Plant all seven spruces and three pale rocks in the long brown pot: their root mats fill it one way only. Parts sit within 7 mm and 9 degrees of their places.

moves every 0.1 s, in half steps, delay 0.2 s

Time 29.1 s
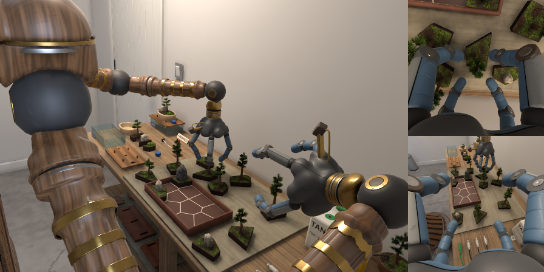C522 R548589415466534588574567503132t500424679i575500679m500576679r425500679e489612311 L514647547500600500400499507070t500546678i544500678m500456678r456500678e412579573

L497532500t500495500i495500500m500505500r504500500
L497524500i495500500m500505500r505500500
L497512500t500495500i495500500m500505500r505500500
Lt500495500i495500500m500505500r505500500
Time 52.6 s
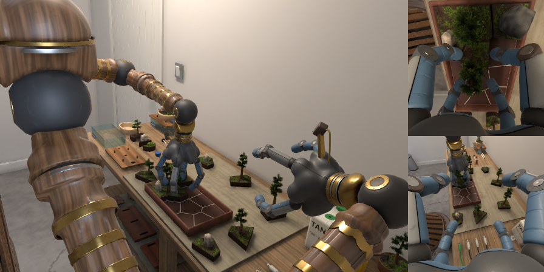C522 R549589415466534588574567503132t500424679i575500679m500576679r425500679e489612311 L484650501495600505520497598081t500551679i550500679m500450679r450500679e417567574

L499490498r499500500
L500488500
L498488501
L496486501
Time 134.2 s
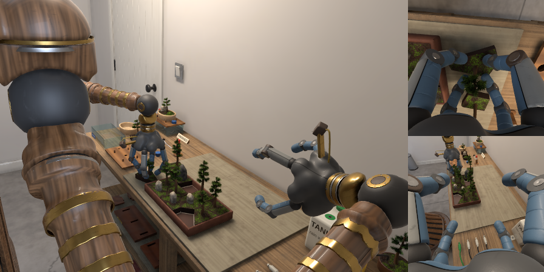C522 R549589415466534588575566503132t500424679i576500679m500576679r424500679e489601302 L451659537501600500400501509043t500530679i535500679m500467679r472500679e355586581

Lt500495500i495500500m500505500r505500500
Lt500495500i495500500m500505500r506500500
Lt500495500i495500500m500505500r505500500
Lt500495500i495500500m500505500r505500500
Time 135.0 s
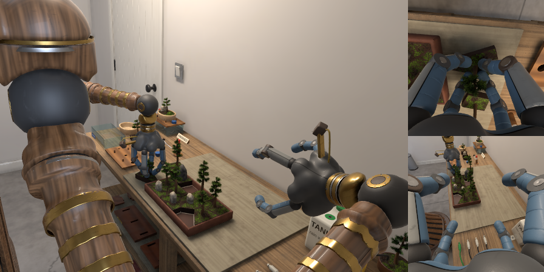C522 R549589415466534588575566503132t500424679i576500679m500576679r424500679e489601302 L451659537501600500400501509020t500518679i525500679m500479679r483500679e355586581

Lt500494500i495500500m500506500r506500500
Lt500494500i494500500m500506500r506500499
Lt500499499i494500500m500501499r502500499
Li494500499
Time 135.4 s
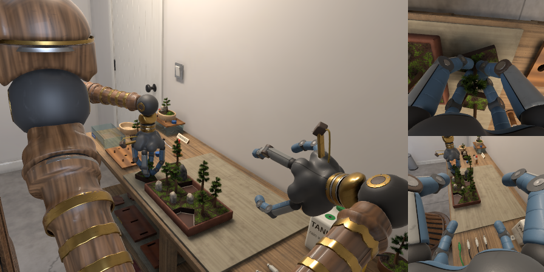C522 R549589415466534588575566503132t500424679i576500679m500576679r424500679e489601302 L451659538501600500400501509009t500512680i519500679m500484680r489500681e355586581

Li494500499
Lt500494498i496500498m500507498r507500497
Lt500491497i493500496m500511496r512500494
Lt500491496i492500495m500512495r513500493
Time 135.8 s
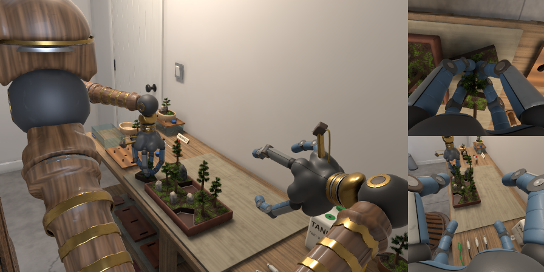C522 R549589415466534588575566503132t500424679i576500679m500576679r424500679e489601302 L451659537500600500400500509009t500512679i514500680m500484679r489500680e356586581

L497498500
L498494501500500500500i491500495
L498488501
L497482500
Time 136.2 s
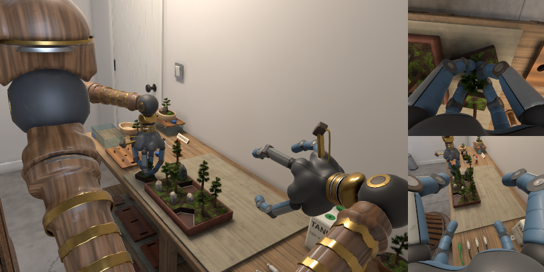C522 R549589415466534588575566503132t500424679i576500679m500576679r424500679e489601302 L450659537500600500400500509005t500511680i514500679m500486680r491500680e356586581

L497470500t500492496i490501494m499508496r512502493
L497460500
L497462500t500491495i489501493m500509495r513502492
L498470501i488501493m500510495r515502492
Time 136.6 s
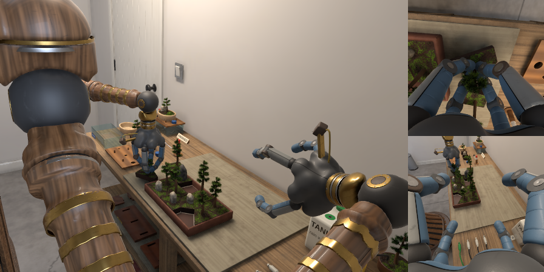C522 R549589415466534588575566503132t500424679i576500679m500576679r424500679e489601302 L451655538500600500400500509003t500510679i514500679m500487679r491499680e356584582

L497484500t500490494m500511494r515502491
Lr514502492
Li487502493
hold
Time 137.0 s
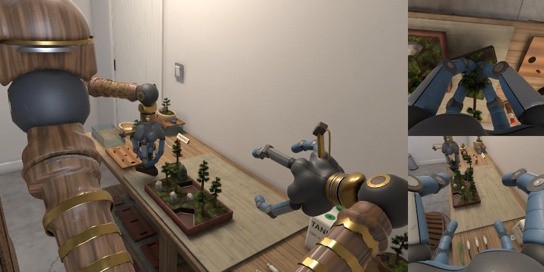C522 R549589415466534588575566503132t500424679i576500679m500576679r424500679e489601302 L450649538500600500400500509003t500510679i514500679m500487679r491499680e356582583

L498496501
L500482500
L499466498500502500500m499510495r514503492
L500448494501504502500e519470513
L504432489501504502500e529462515
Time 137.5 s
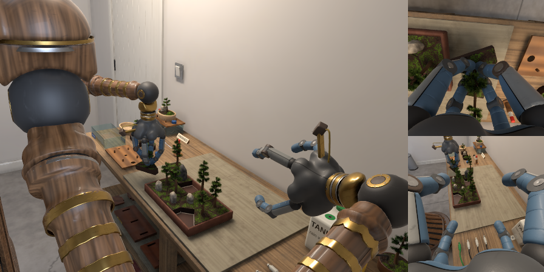C522 R549589415466534588575566503132t500424679i576500679m500576679r424500679e489601302 L451646538500600500400500510003t500510679i514500679m500487679r491499680e357581583

L513420476500506500500e546458514
L520416462500508500500e564448514
L530426446501510502500e585422517
L538440434501510502500e603426507
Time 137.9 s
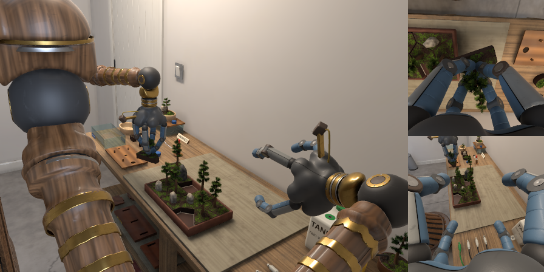C522 R549589415466534588575566503132t500424679i576500679m500576679r424500679e489601302 L453630533500600501401500514003t500510679i514500679m500487679r491500680e363573586

L545456423500510503500i487502492m500509495r515503491e608462495
L548472415498512501500e614484483
L550486413500512500500e614492474
L548494415501512502500e613494467
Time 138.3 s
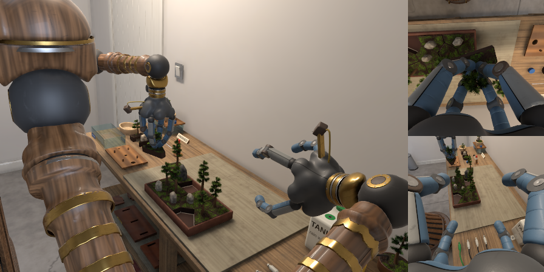C522 R549589415466534588575566503132t500424679i576500679m500576679r424500679e489601302 L464618515498600502403498523003t500510679i514500679m500488679r491500680e391559586

L547498413501512502500m499508496e610498460
L549500412500510500500e605502453
L550504413500510500500e600506447
L548510415500512500500e593506445
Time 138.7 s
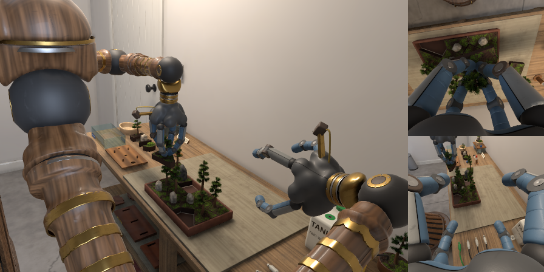C522 R549589415466534588575566503132t500424679i576500679m500576679r424500679e489601302 L475618496497600503405496531003t500510679i514500679m500487679r491500680e416558577

L545524417500512500500e584510442
L542538423500510500500e575522440
L538556434499510498500e559528445
L530570446499510498500e542536454
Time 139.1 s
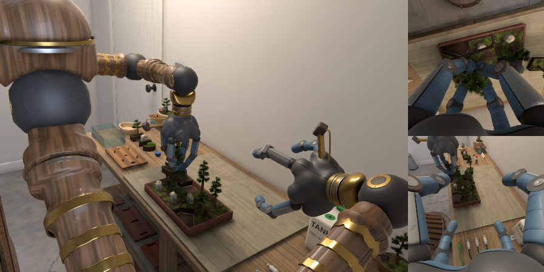C522 R549589415466534588575566503132t500424679i576500679m500576679r424500679e489601302 L485622479496600504408494538003t500510679i514500679m500487679r491500680e432559566

L520572465499508498500e524538467
L510568481499506498500m500507496r515504490e510536478
L504556492499504498500e502530487
L497544497
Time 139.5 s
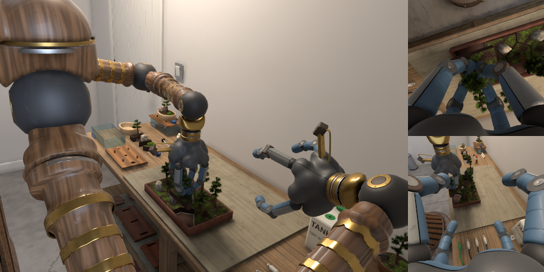C522 R549589415466534588575566503132t500424679i576500679m500576679r424500679e489601302 L492639468495600505411494545003t500510679i514500679m500487679r492500680e442567555

L497532500499502498500
L498522501
L501514504
L505506506
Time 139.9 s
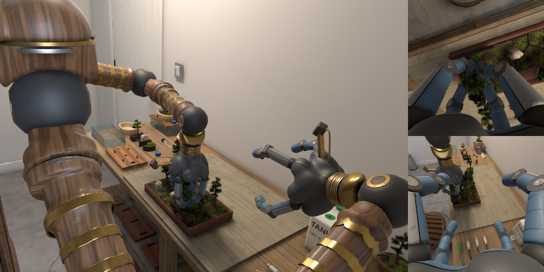C522 R549589415466534588575566503132t500424679i576500679m500576679r424500679e489601302 L492647467496600504412494546003t500510679i514500679m500487679r491500679e442571554

L506504508i487503492m500506497r515504491
L505504506
hold
L498498501
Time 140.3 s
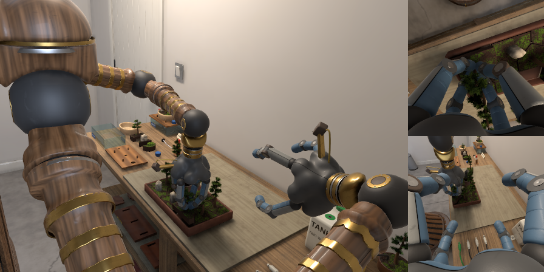C522 R549589415466534588575566503132t500424679i576500679m500576679r424500679e489601302 L494649468496600504412494546003t500510679i514500678m500487679r491500679e442573554

L498498501
hold
hold
hold
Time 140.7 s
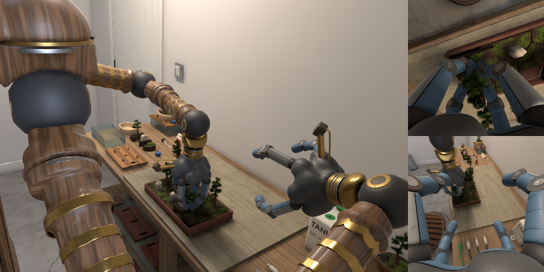C522 R549589415466534588575566503132t500424679i576500679m500576679r424500679e489601302 L494649469496600504412494546003t500510679i514501678m500487679r491500679e441573554

L498500501501500502500
L500502500501500507500
L499506498501498510500
L498508501
L497510503
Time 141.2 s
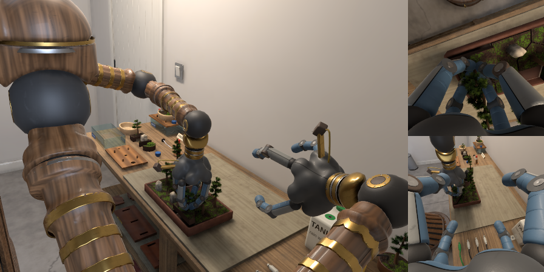C522 R549589415466534588575566503132t500424679i576500679m500576679r424500679e489601302 L494649468493600504412492546003t500510679i514501678m501487679r491500679e442573553

L496508501
L497508500
L497508500
L498510501
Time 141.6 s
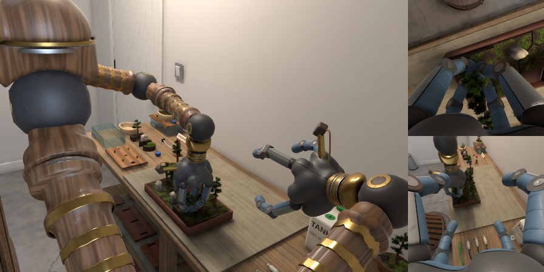C522 R549589415466534588575566503132t500424679i576500679m500576679r424500679e489601302 L494652469491599505412490546003t500510679i514501678m501487679r491500679e443574552

L498510501
L497508500e503498497
L497508500
L498508501
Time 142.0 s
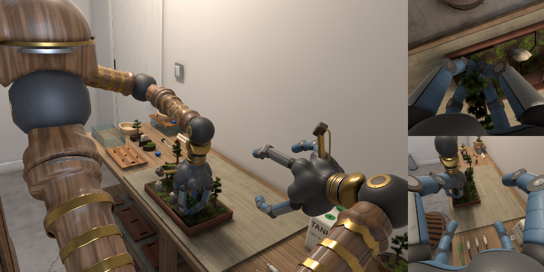C522 R549589415466534588575566503132t500424679i576500679m500576679r424500679e489601302 L494654469491599505412490546003t500510679i514501678m501487679r492500679e443575551

L497510500m498506497
L497508500
hold
hold
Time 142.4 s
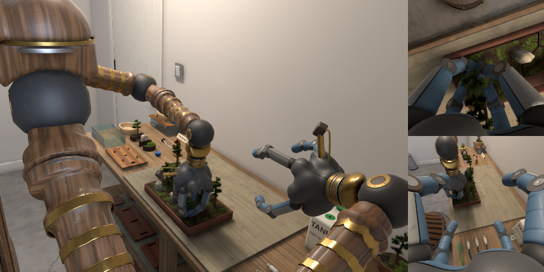C522 R549589415466534588575566503132t500424679i576500679m500576679r424500679e489601302 L494656469491599505411490545003t500510679i514501678m500487679r492501679e443576551

L498500501t500495497i493501496m500503498r508501496
Lt500501500i499500500m500501500r501500500
L497498500i501500500m500499500r499500500
Lt500501500i501500500m500498500r498500500
L497498500t500502499i502500499m500497499r498500499
L496496501t500502499i503500499r497500499
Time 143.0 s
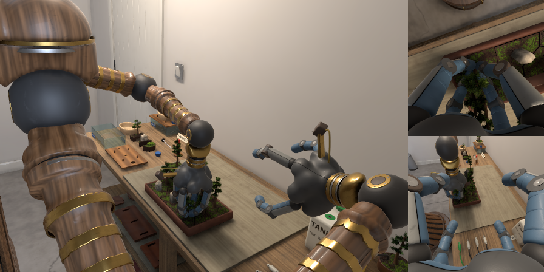C522 R549589415466534588575566503132t500424679i576500679m500576679r424500679e489601302 L494656468491599505411490545006t500512680i515501679m500487679r490502680e442576551

Lt500509499i509500500m500492500r488499499
L496496498t500513500i514500501m500487501r482498500
L495496497t500517500i518499501m500483501r480498500
Lt500513500
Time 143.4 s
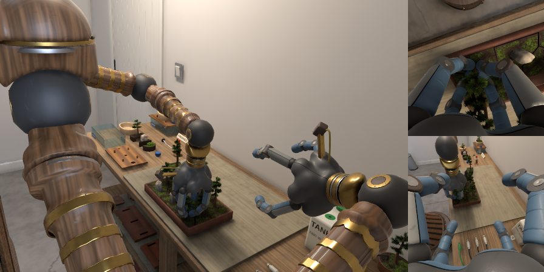C522 R549589415466534588575566503132t500424679i576500679m500576679r424500679e489601302 L494656469491599505412490545012t500515679i518501678m500483678r487502678e442576551

L494498500i506499500m500493500
Li501500500
Li498500500
hold
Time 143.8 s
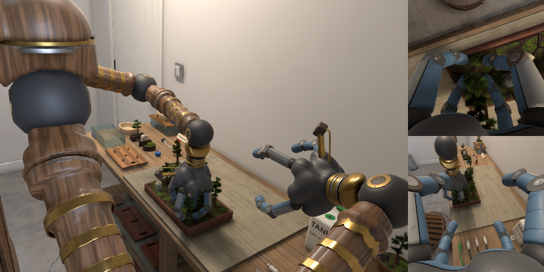C522 R549589415466534588575566503132t500424679i576500679m500576679r424500679e489601302 L494656468491599505412490546045t500532679i535500679m500468679r468500678e443576551

hold
L495498497t500506500i506500500m500494500r494500500
L492496496t500512500i511500500m500488500r488500500
L492496496t500516500i516500500m500483500r484500500
Lt500516500i517500500m500483500r483500500
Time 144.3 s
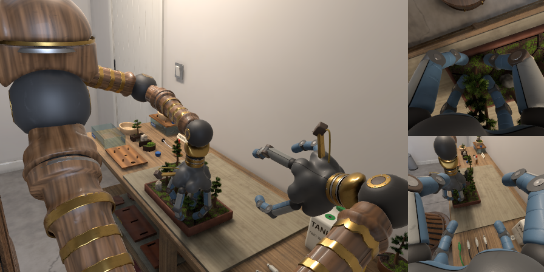C522 R549589415466534588575566503132t500424679i576500679m500576679r424500679e489601302 L493656468491599505412490546051t500536679i535500679m500465679r465500678e443576551

Li512500500
L494498500
hold
L496498498
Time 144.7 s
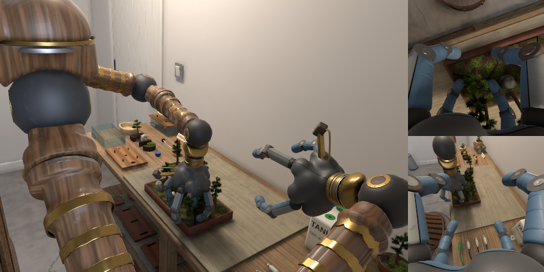C522 R549589415466534588575566503132t500424679i576500679m500576679r424500679e489601302 L493655467491599505412490546086t500553679i553500679m500448679r447500678e442576551

L496498498
hold
L496496501
L497492500
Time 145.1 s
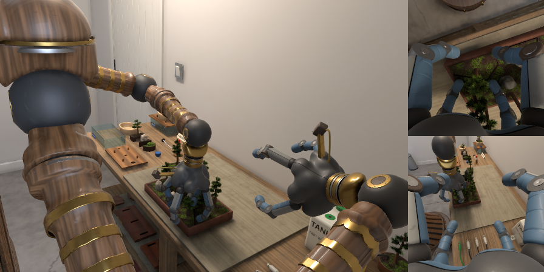C522 R549589415466534588575566503132t500424679i576500679m500576679r424500679e489601302 L492655467491599505412490546088t500554679i554500679m500446679r446500678e442576551

L497488500
L497480500
L497448500e508472504
L496420501e511456507
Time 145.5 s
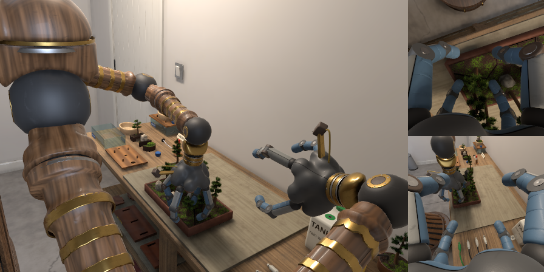C522 R549589415466534588575566503132t500424679i576500679m500576679r424500679e489601302 L492653467491599505412490546088t500554679i554500679m500446679r446500678e443575551

L497420503500492500500
L497432505502484499500t500497500i497500500m500503500r502500500
L496428519502474499500t500492500i492500500m500505500r508500500
L490418535502466499500t500495500i495500500r510500500e485462526
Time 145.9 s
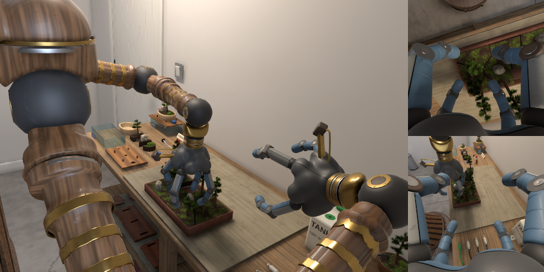C522 R549589415466534588575566503132t500424679i576500679m500576679r424500679e489601302 L492636467492600505409491540087t500554679i554500679m500446679r446500678e444567553

L488420557502460496500t500495500i495500500m500505500r504500500e472434542
L486432577502454496500t500496500i495500500m500505500r504500500e454420557
L482452591502450496500m500505500e438448560
L480468598502448496500t500498499i496500499m500504499r505500499e430484554
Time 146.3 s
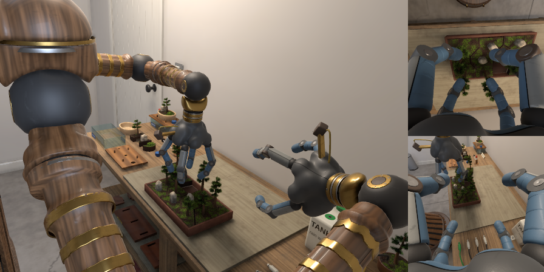C522 R549589415466534588575566503132t500424679i576500679m500576679r424500679e489601302 L491621477493600504401493515076t500547679i548500679m500452679r453500678e440558560

L481482602502446496500t500499500i499500500m500502500r501500500e423496552
L483492604502444496500t500498499i497500499m500503499r502500499e419496550
L481500605500444497500t500495499i493500498m500507498r506500498
L481500605500444497500t500501500i501500500m500499500r499500500
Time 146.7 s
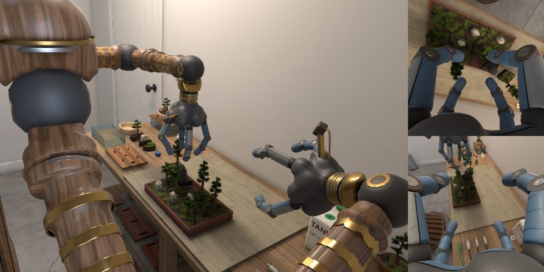C522 R549589415466534588575566503132t500424679i576500679m500576679r424500679e489601302 L487615499496600502404496474069t500544678i544500678m500456678r456500678e423551573

L481498605502446496500t500502501i502500501m500498501r498500501
L481498605503448497500e427498528
L483500604502450499500e433496523
L483500604500452497500e430504520
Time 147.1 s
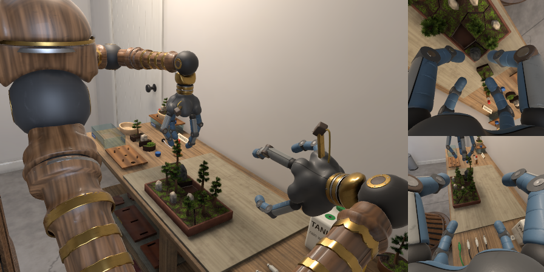C522 R549589415466534588575566503132t500424679i576500679m500576679r424500679e489601302 L484615522498600501423499436067t500544678i543500678m500457678r457500678e404553583

L481504602500456497500e436508515
L482510599500462497500e444506511
L484516587500472497500
L486518570502482499500
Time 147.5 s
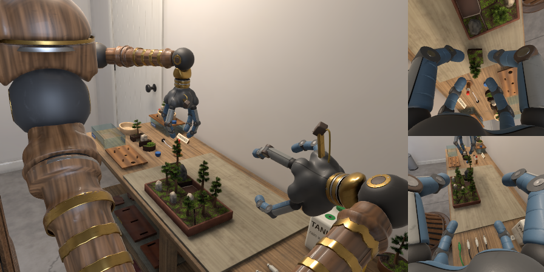C522 R549589415466534588575566503132t500424679i576500679m500576679r424500679e489601302 L481616545499600500451499413069t500544679i544500679m500456679r456500678e388553587

L490524547
L494528526502498499500
L496516511
L497504503
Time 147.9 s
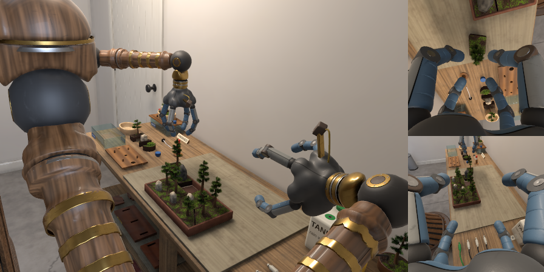C522 R549589415466534588575566503132t500424679i576500679m500576679r424500679e489601302 L479621559500600499462499408069t500544679i544500679m500456679r456500678e379556589

hold
hold
L496520498
L496544498e505520496
L497566500e503530495
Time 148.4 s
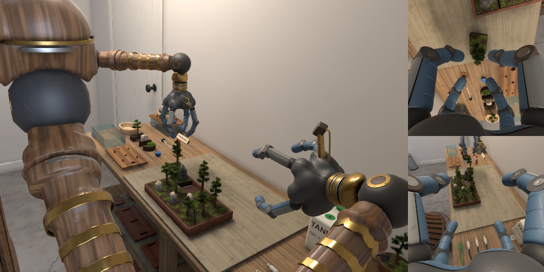C522 R549589415466534588575566503132t500424679i576500679m500576679r424500679e489601302 L479622560500600500462500408069t500544679i544500679m500456679r456500678e378558589

L498578501t500497500i498500500m500503500r502500500e504540492
L498582501t500495500i495500500m500505500r504500500e502544490
L497580500e504544489
L496570498t500495500i495500500m500505500r504500500e502538490
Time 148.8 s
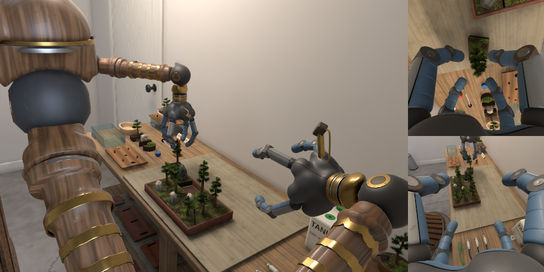C522 R549589415466534588575566503132t500424679i576500679m500576679r424500679e489601302 L479636560500600500462500408068t500544679i543500679m500456679r456500678e378564587

L496554501t500495500i495500500m500505500r504500500
L496540501t500495500i495500500m500505500r504500500
L497528500t500495500i495500500m500505500r504500500
L497514500t500495500i495500500m500505500r504500500
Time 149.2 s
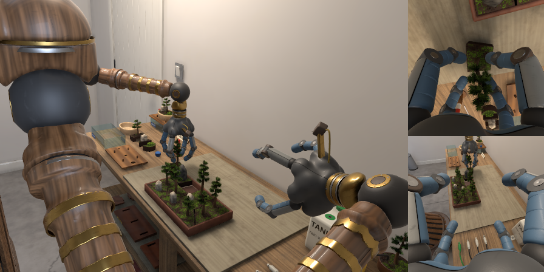C522 R549589415466534588575566503132t500424679i576500679m500576679r424500679e489601302 L479653560500600500462500408054t500537679i537500679m500463679r461500678e378574585

Lt500495500i495500500m500505500r504500500
Lt500495500i495500500m500505500r504500500
Lt500495500i495500500m500505500r504500500
Lt500495500i495500500m500505500r504500500
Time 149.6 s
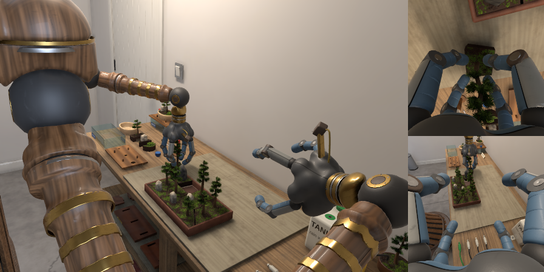C522 R549589415466534588575566503132t500424679i576500679m500576679r424500679e489601302 L479656560500600500462500408044t500531679i532500679m500468679r465500678e378575585

Lt500495500i495500500m500505500r504500500
Lt500495500i495500500m500505500r504500500
Lt500495500i495500500m500505500r504500500
Lt500495500i495500500m500506500r504500500
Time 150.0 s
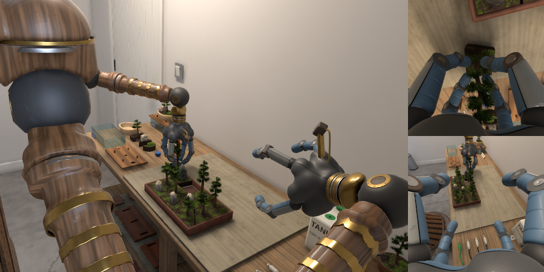C522 R549589415466534588575566503132t500424679i576500679m500576679r424500679e489601302 L479656560500600500462500408032t500525679i526500679m500474679r470500679e378575585

Lt500495500i494500500m500506500r504500500
Lt500495500i494500500m500506500r505500500
Lt500495500i494500500m500506500r505500500
Lt500495500i494500499m500506499r505500500
